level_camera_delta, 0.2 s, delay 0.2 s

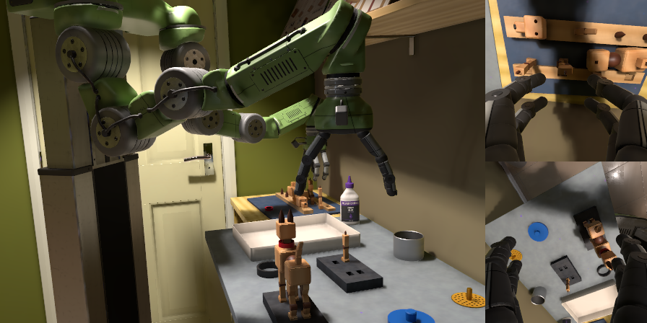R 162 164 732, 0 100 0, -97 0 22, 126, tips 18 -74 147, 18 74 147, -18 74 147, -18 -74 147. L 253 319 1620, 0 100 0, -29 0 96, 54, tips 18 35 147, 18 -35 147, -18 -34 147, -18 35 147. Base. Camera 436, -1 16 99, 100 5 0

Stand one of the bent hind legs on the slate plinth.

R500500500500500500500 L500500498500500500501t500500500i500500500m500500500r500500500 B500500500
